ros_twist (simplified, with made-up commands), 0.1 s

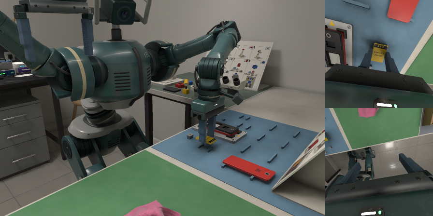R 311 -356 1140, 0 0 -100, 0 -100 0, 110. L 436 9 864, 1 0 -100, -2 -100 0, 35. Base. Camera 796 -591 1195, -63 70 -33, 74 67 0

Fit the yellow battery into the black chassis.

right_twist: {linear: {x: 0.000, y: 0.000, z: 0.000}, angular: {x: 0.00, y: 0.00, z: 0.00}}
right_gripper: {position: 0.110}
left_twist: {linear: {x: -0.070, y: 0.194, z: 0.032}, angular: {x: 0.00, y: 0.00, z: 0.00}}
left_gripper: {position: 0.032}
cmd_vel: {linear: {x: 0.000, y: 0.000}, angular: {z: 0.00}}
